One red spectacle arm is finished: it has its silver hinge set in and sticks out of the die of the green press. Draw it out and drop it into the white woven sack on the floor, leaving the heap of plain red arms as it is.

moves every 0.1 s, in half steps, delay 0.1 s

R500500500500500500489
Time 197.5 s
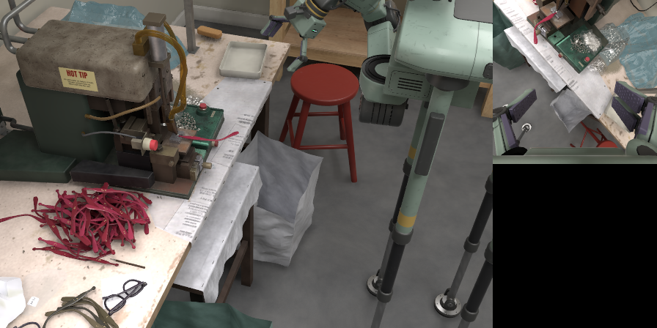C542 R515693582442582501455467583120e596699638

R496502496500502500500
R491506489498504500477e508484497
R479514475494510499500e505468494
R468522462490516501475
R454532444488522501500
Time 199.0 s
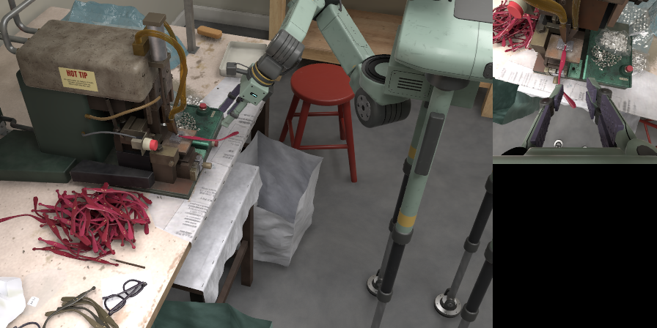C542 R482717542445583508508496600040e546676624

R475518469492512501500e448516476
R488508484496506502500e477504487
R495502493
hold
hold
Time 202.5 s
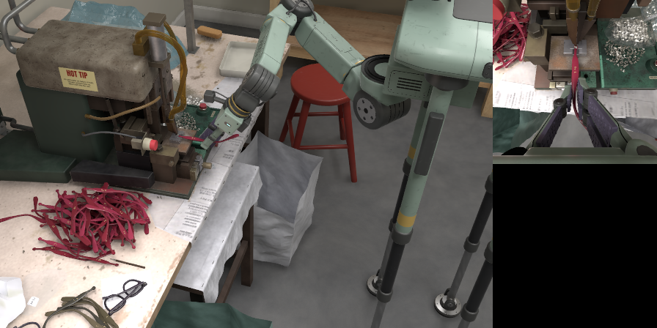C542 R469731535445583514525500597008e526681614

R519498488498506500500
R523498497500496498500
R527498507500482498500
R530498520500470498500
R529498528500464498500
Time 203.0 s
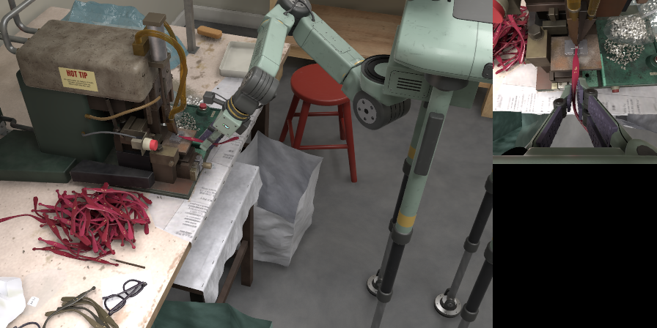C542 R469731534445583514526500597008e526680613

R523500529502466498500
R519500524502474498500
R518500518502484498500
R515500510502498498500
R516500500502510498500
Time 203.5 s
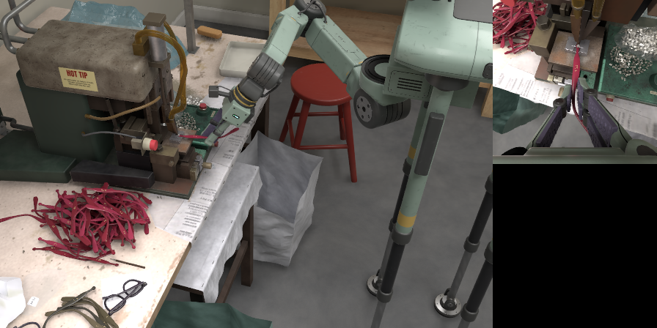C542 R471731539443582499500501600008e537689625

R514500487502524498500
R513500475500534496500
R510500469500542498500
R508502469500540498500
R507502475500532500500
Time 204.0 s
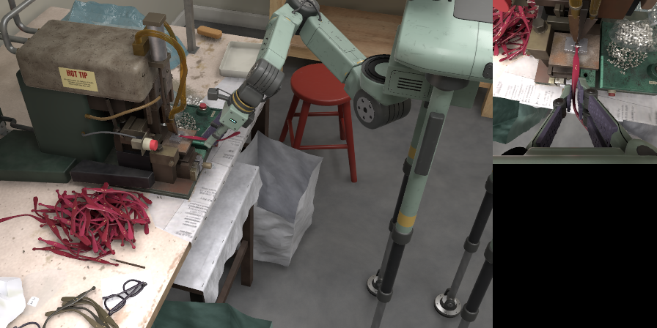C542 R471731536444583509517500599009e530682617

R506502481500522500500
R509502493498508500500
R512502501498496500500
R517502514500482498500
R519502524502470498500
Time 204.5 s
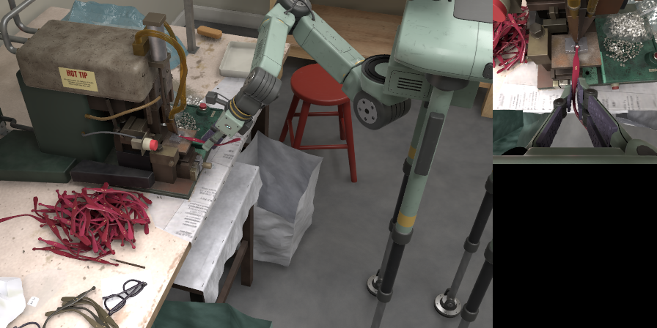C542 R471730533446583516529501596008e525679612

R519504530502466498500
R516504532502466498500
R507500525500476498500
R504500521500484498500
hold
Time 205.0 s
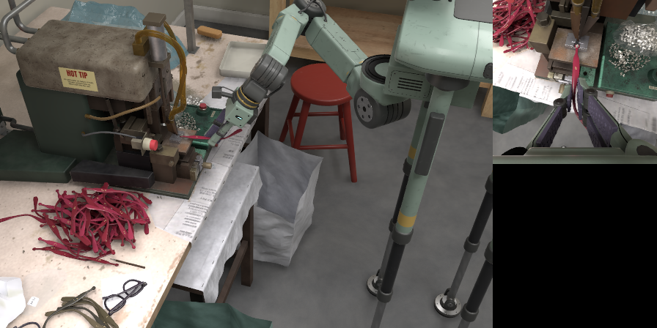C542 R473731539444583500501501600008e537687624

R501502508502500500500
hold
hold
R512500501
R522498503500506498500
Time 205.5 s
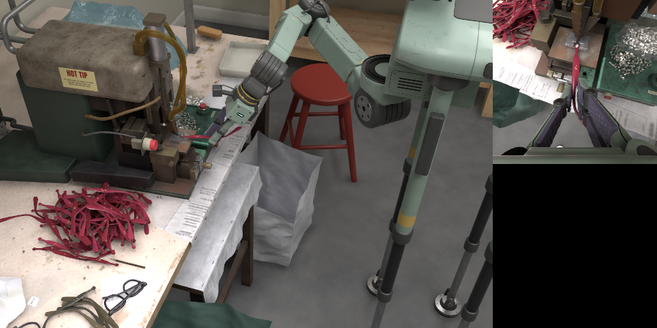C542 R474731540444583498497501600008e539689626

R534492520500512498500
R538484541498516498500
R538480571498522498500
R536476593496526498500e584518538
R538478607496532498500
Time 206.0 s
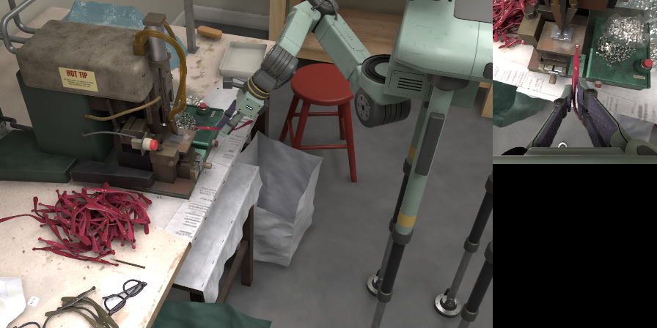C542 R481728547445583503507501600008e548688630

R542482611494534495500
R544486610496534496500
R548490610496534496500
R552498607494536495500
R557504603494536495500
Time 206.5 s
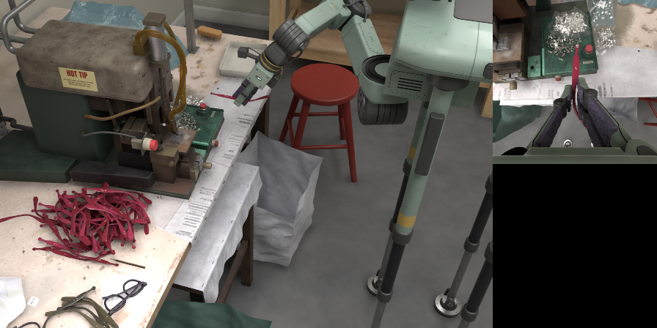C542 R492724575449585514535505594008e574694638

R559510601494536495500
R563516598494536495500
R568526594494536495500
R570532589494534495500
R573538583494534495500e613516467
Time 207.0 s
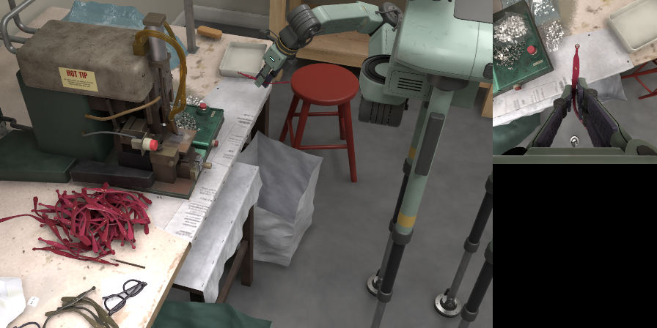C542 R507727601458588524563509578008e601703637

R575544581494534495500e613512459
R576550575494534497500
R574558571494534497500
R569566568494532495500
R563572564496532496500
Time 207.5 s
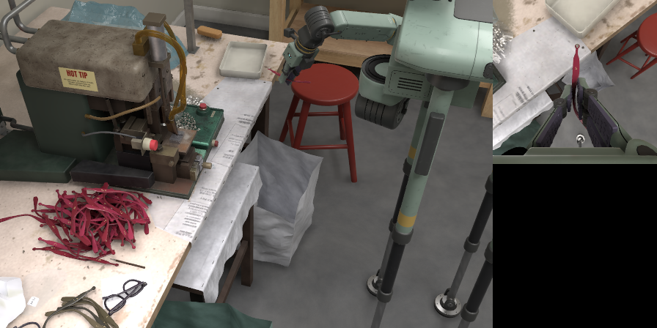C542 R526739621469590529583511555008e628711627

R555584561496534498500
R546592556496532498500
R533600548496530498500
R523606541498528498500
R510610531500526498500
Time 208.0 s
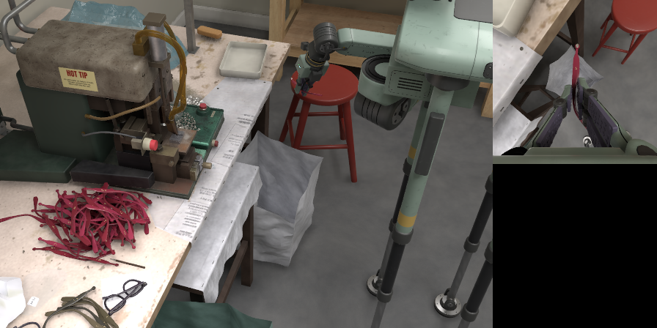C542 R539761636480592533595510530008e640724618

R501614524500524498500
R490616519500522500500
R483614512500518500500
R477614507502516500500
R473614505502516500500
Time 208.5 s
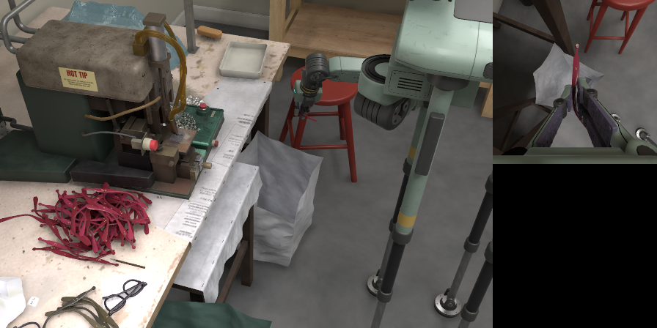C542 R539789642488593535599510510008e637738616

R471614503502514500500
R471614503502514500500
R471616503500512500500
R471614503500512500500
R471612503500512500500
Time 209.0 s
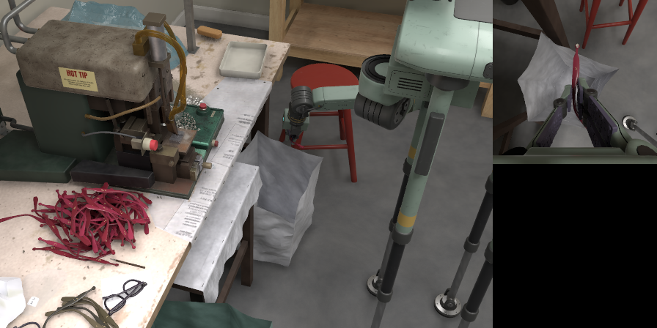C542 R533819644493593537600509497008e627753616

R471612503500512500500
R471614505500510502500
R473614505500510502500
R473612505500510500500
R471612503500508500500
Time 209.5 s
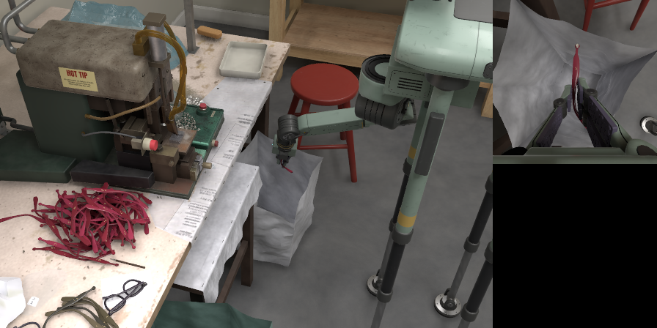C542 R526848645497593537599509487008e615767613

R471614503500508500500
R471614503500508502500e433540486
R471610505500508502500e426528496
R471612505498508502500e415518502
R471614505498508502500e401514499
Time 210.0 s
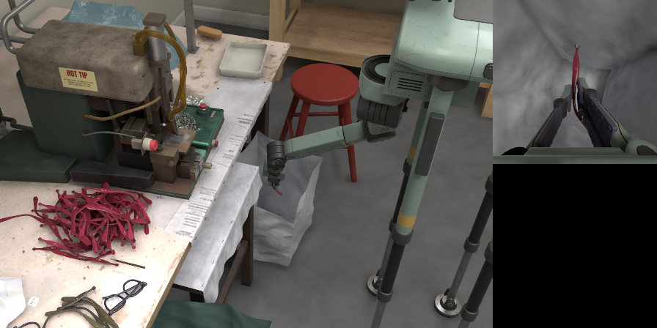C542 R519877646500593537597508479008e598777609

R473610505498508502500e392512496
R475596505e397514482
R477582503500504502500e402514475
R484556502500504502500e424510477
R488532503e447504484
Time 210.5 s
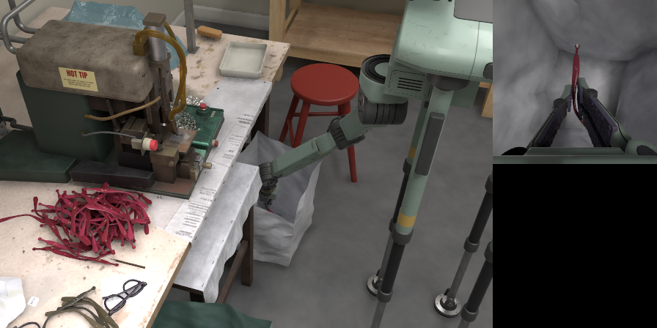C542 R513904647502594535596508474008e572781606

R494514501e475502493
Re492500499
hold
hold
hold
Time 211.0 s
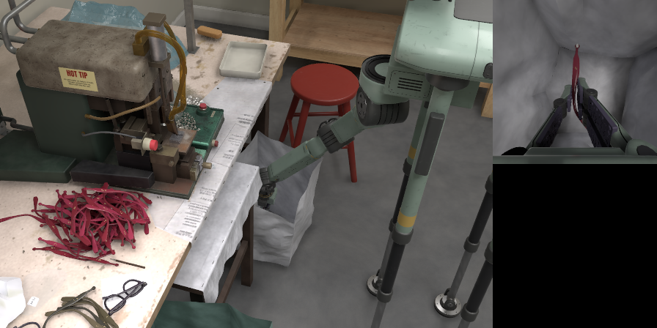C542 R512908647502594535596509472008e565782604

R498508500e498508498
R500522500e498522498
R500538500e494536497
R500550500e487544492
R498550500e487546490
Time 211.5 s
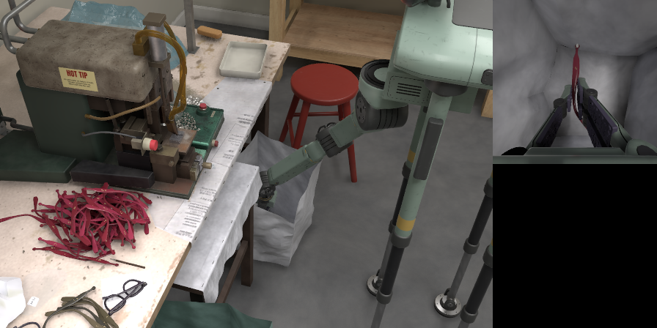C542 R512914647502594535596509472008e565786603

R500544500e494544495
R500538500e502540502
R500538500e502540502
R500540500e502542502
R500542500e500542500
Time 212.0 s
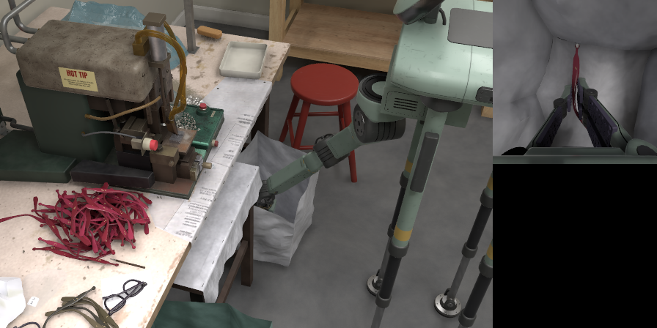C542 R512925647502594535596509472008e563796602

R500540502e500540500
R500538500e500540502
R500538500e504540502
R500528500e513536512
R500514500e515524512
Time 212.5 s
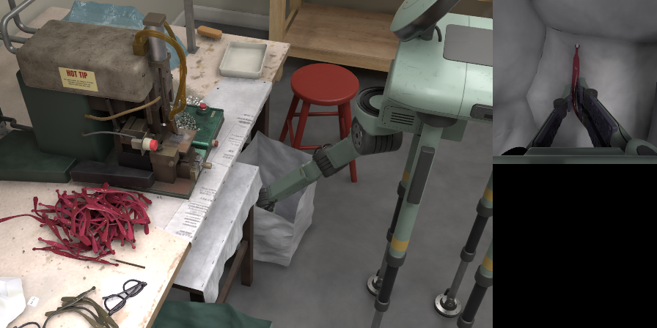C542 R512935647502594535596509472008e563807602

Re509508509
hold
hold
R500502500500502500525
hold
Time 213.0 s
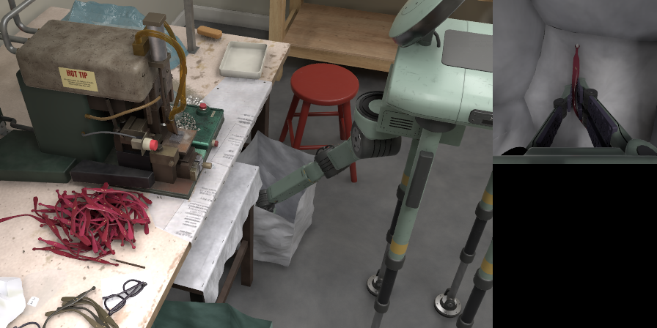C542 R512936647502594535596509472008e566810604

hold
hold
hold
hold
R500500500500500500507
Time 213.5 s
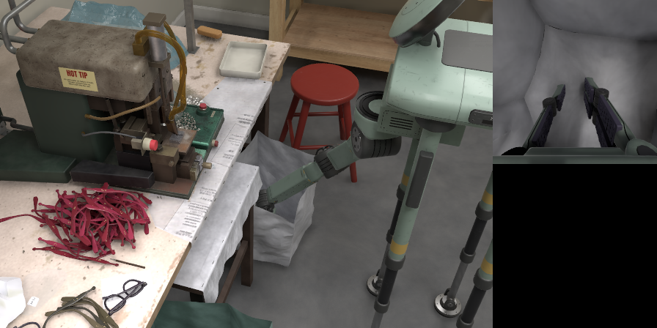C542 R512936647502594535595509472033e565810604

R500492500500498500500
R502478500
R504454502500494500500
R506432503500492500510
R507408505500490500500
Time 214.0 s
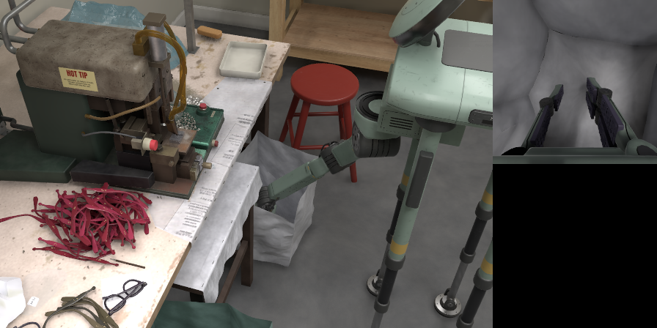C542 R512929647501593536596509475041e570808607

R509394505498488498517
R513386508498488498500
R515384506500488500515
R515382506500486500500
R517384508498486500517
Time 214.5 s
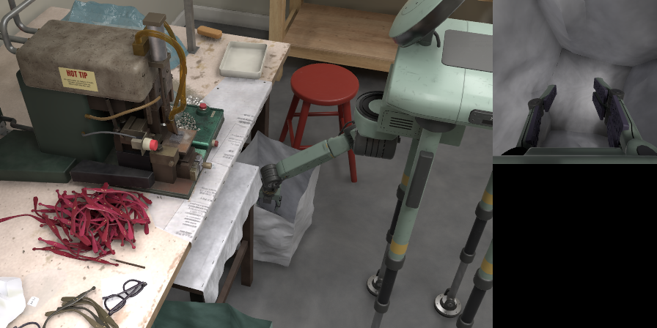C542 R515902648497593536598509484067e590795620

R517384510498486498500
R519382510500486498516
R519382510500486500500e549418530
R523384511500486500515
R523388511498486500500
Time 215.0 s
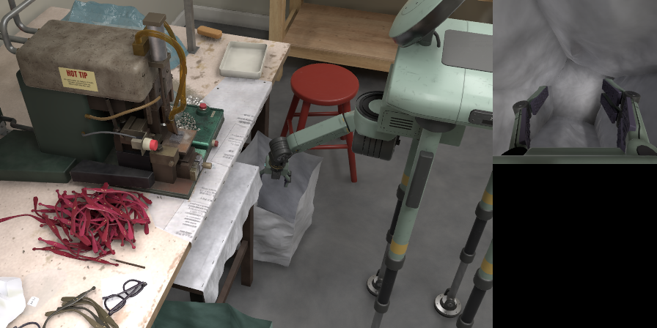C542 R520872650493593535600509497090e604777628

R525390511498486498518
R523398513500488500500
R521414510500490500515
R515440508498492500500
R509460505
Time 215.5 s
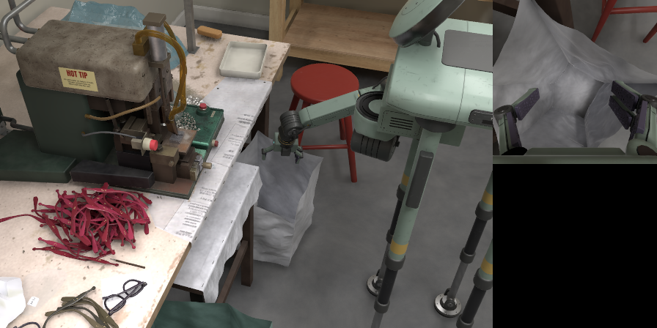C542 R526847653489593534599509507116e616758631

R504482502
hold
hold
hold
hold
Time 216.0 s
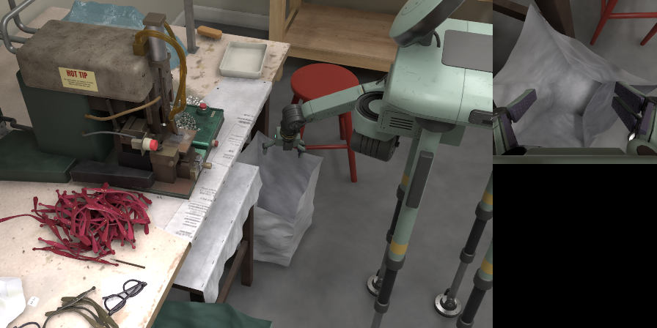C542 R527843653489594533599509509120e618754631

hold
hold
hold
hold
hold
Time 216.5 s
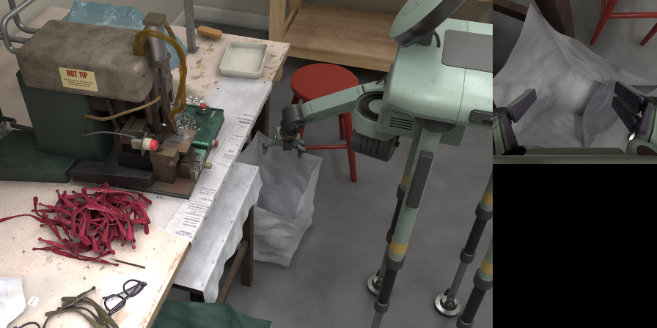C542 R527844653489594533599509509120e618754631

done
